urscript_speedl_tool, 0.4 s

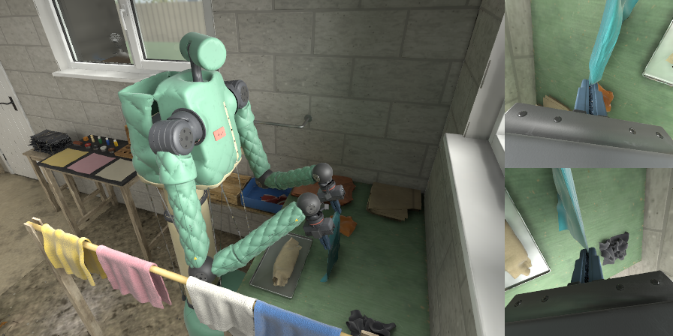R 247 936 883, 37 92 -16, 84 -40 -36, 3. L 340 938 1097, 37 92 -16, -84 40 37, 3. Base. Camera 1974, -3 53 85, 100 6 0

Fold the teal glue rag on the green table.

speedl(in_tool([0.002, 0.044, 0.084, 0.10, 0.01, 0.00]), a=5) # right
rq_move(245) # right
speedl(in_tool([0.000, -0.044, 0.082, -0.10, 0.00, 0.00]), a=5) # left
rq_move(245) # left
set_base([0.000, 0.000, 0.000])
